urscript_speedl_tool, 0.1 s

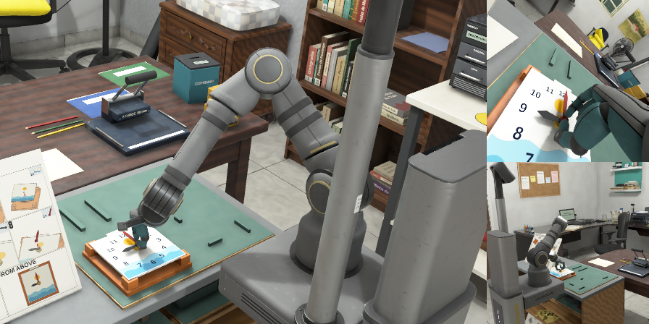R -133 919 1228, -1 100 1, -39 -1 92, 2, tips 15 27 89, 16 47 90, 6 38 54. Base. Camera 974, 5 49 87, 99 -10 0

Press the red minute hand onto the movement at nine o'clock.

speedl(in_tool([0.002, 0.002, -0.028, 0.00, 0.00, 0.00]), a=5)
rq_move(255)
set_thumb([0.000, -0.021, 0.000])
set_index([-0.004, 0.027, 0.005])
set_middle([0.000, 0.000, 0.000])
set_base([0.000, 0.000, 0.00])
